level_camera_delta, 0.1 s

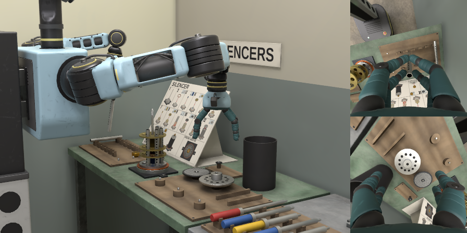R 124 334 1486, 0 100 0, -99 0 17, 107, tips 19 -61 131, 19 62 131, -19 61 131, -19 -61 131. L -255 275 1902, -17 98 -4, -28 -1 96, 0, tips 19 8 131, 19 -6 130, -19 -11 131, -19 15 131. Base. Camera 502, 0 18 98, 100 0 0

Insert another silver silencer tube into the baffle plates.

R500500500500500500499t500500500i500500500m500501500r500500500 L547478441500519496500t500499500i500504499m500506498r500495498 B500500500
